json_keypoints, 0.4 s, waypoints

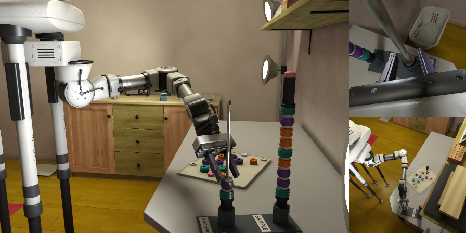R 729 -320 154, 31 -67 -67, -91 -42 0, 43. Base. Camera 583 -1172 499, 0 98 -21, 100 -1 -1
{"arm": {"points": [692.2, -239.3, 234.7, 757.5, -306.8, 153.7, 700.5, -333.0, 153.9]}, "base": [0.0, 0.0, 0.000]}

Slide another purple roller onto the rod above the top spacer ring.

{"arm": {"points": [662.2, -150.3, 241.1, 734.9, -210.6, 160.7, 681.2, -243.1, 161.0]}, "base": [0.0, 0.1, 0.000]}
